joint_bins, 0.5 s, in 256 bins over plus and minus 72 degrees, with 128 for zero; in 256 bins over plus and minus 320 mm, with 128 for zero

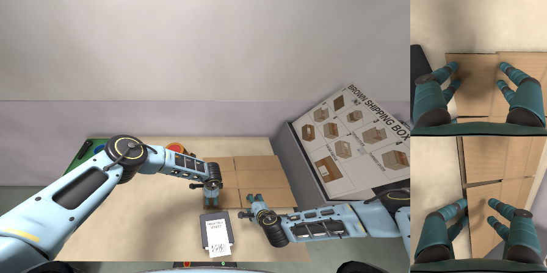R joints 51 53 -123 114 -13 -61 115, 340 -215 32, 58 1 -81, 81 2 58, 34, tips 19 -26 131, 19 24 131, -19 24 130, -19 -27 131. L joints 71 -3 -128 69 -98 49 83, 384 -27 22, 0 -1 -100, 100 2 0, 69, tips 19 43 131, 19 -43 131, -19 -43 131, -19 43 131. Torso joints 878. Base. Head 0 50. Camera 128 -1 754, 65 0 -76, 0 -100 0

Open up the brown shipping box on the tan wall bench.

108 117 126 109 80 98 153 11 128 132 127 128 123 127 128 123 127 128 133 127 128 128 128 128 128 128 128 159 128 128 128 128 128 128 128 128 128 128 128 128 128 128 128 128 128 128
